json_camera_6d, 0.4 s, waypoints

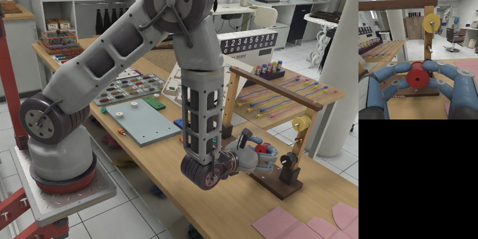R 249 87 839, 78 -12 61, 59 46 -66, 21, tips 18 -20 128, 18 17 130, -18 19 130, -18 -21 131. Base. Camera 648, 8 -86 -51
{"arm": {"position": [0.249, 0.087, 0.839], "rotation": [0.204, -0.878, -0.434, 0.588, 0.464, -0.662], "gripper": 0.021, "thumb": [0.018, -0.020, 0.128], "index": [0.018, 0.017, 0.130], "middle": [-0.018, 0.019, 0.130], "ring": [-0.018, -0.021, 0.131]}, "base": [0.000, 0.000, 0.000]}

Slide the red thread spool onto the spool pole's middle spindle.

{"arm": {"position": [0.263, 0.095, 0.806], "rotation": [0.078, -0.861, -0.502, 0.597, 0.444, -0.669], "gripper": 0.006, "thumb": [0.018, -0.020, 0.128], "index": [0.018, 0.012, 0.128], "middle": [-0.018, 0.013, 0.127], "ring": [-0.018, -0.012, 0.127]}, "base": [0.000, 0.000, 0.000]}
